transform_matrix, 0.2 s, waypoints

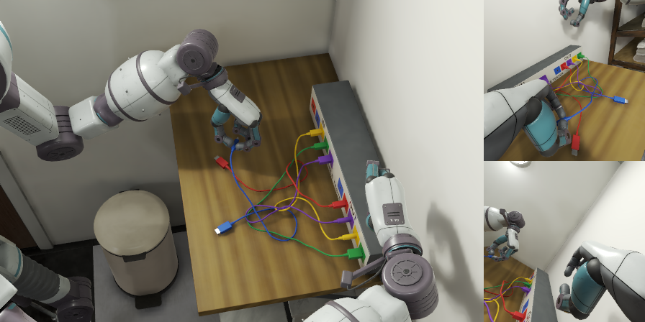R 776 -63 224, 16 67 -73, 9 72 68, 8, tips 24 38 133, 26 79 135, 9 55 93. L 549 213 67, -17 -23 -96, -90 43 5, 0, tips 24 -45 132, 27 -70 135, 9 -56 79. Base. Camera 418 -640 1205, 10 58 -81, 98 -18 -1
right matrix: -0.983 0.093 0.157 0.776 0.176 0.724 0.667 -0.063 -0.052 0.684 -0.728 0.224; gripper: 0.008; thumb: 0.024 0.038 0.133; index: 0.026 0.079 0.135; middle: 0.009 0.055 0.093
left matrix: -0.398 -0.902 -0.165 0.549 -0.875 0.428 -0.227 0.213 0.275 0.054 -0.960 0.067; gripper: 0.000; thumb: 0.024 -0.045 0.132; index: 0.027 -0.070 0.135; middle: 0.009 -0.056 0.079
base: 0.000 0.000 0.000

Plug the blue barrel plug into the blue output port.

right matrix: -0.983 0.092 0.159 0.775 0.176 0.722 0.669 -0.063 -0.054 0.685 -0.726 0.224; gripper: 0.009; index: 0.026 0.080 0.135; middle: 0.009 0.054 0.092
left matrix: -0.643 -0.758 -0.109 0.586 -0.714 0.645 -0.273 0.183 0.277 -0.098 -0.956 0.074; gripper: 0.001; thumb: 0.025 -0.052 0.129; index: 0.029 -0.063 0.131
